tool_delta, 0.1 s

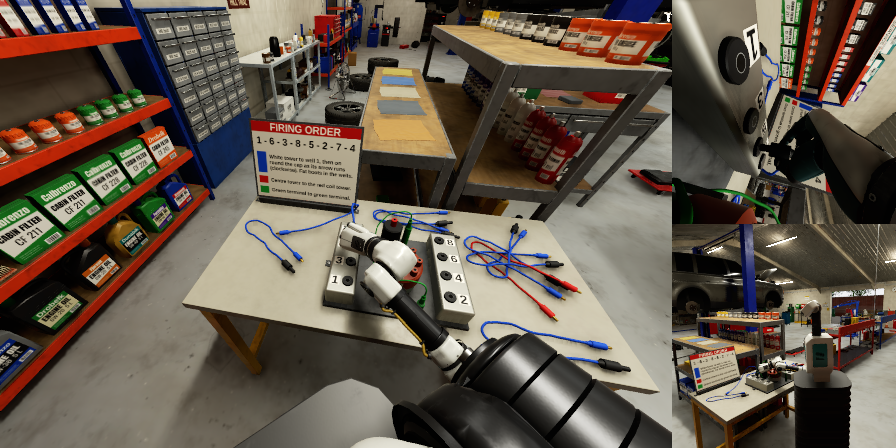R 62 533 506, 12 53 84, -98 -9 20, 6, tips 13 32 123, 15 62 125, 7 45 63, -10 43 56, -22 42 51. Base. Head -30 42. Camera 651, 1 69 72, 100 -1 0

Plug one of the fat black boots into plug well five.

R504498500500518503494t508538481i510456473r500500500l501499500 B500500500
